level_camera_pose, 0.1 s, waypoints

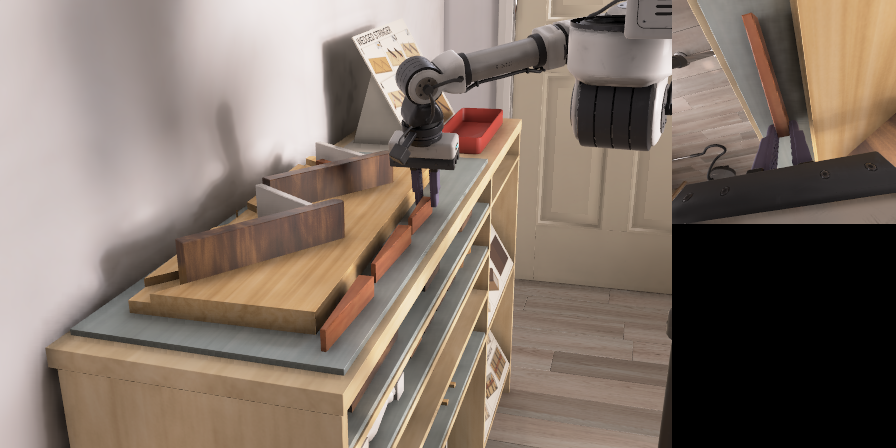R 145 440 1381, 8 97 24, -94 0 33, 16. Base. Camera 477, -1 33 94, 100 3 0
R536610595508597524406500533016 B500500500

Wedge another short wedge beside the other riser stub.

R533596595508597524405499532000
